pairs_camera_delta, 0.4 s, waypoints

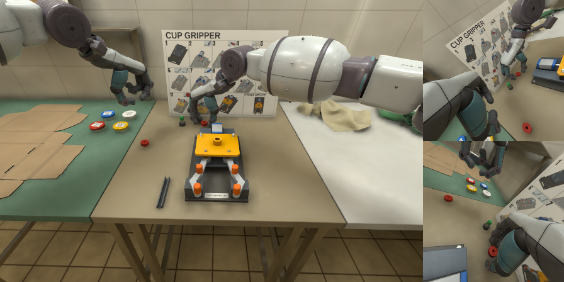R -28 -74 723, 0 80 60, -80 -36 48, 38, tips 21 29 153, 34 87 155, 9 87 154. L -232 -121 612, 0 80 60, -52 51 -69, 8, tips 24 -38 133, 26 -78 136, 8 -54 93. Base. Camera 393, 0 -80 -60

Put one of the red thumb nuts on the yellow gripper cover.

R: position x=+0 y=+0 z=+0 rotation rx=-0.1 ry=+0.7 rz=+0.6 grip=-15 thumb thumb_x=+0 thumb_y=+7 thumb_z=+1 index index_x=+0 index_y=-10 index_z=+0 middle middle_x=+0 middle_y=-8 middle_z=+0 | L: position x=+0 y=+0 z=+0 grip=+1 thumb thumb_x=+0 thumb_y=+0 thumb_z=+0 index index_x=+0 index_y=+0 index_z=+0 middle middle_x=+0 middle_y=+0 middle_z=+0 | base forward=+0 left=+0 turn_left=+0.0
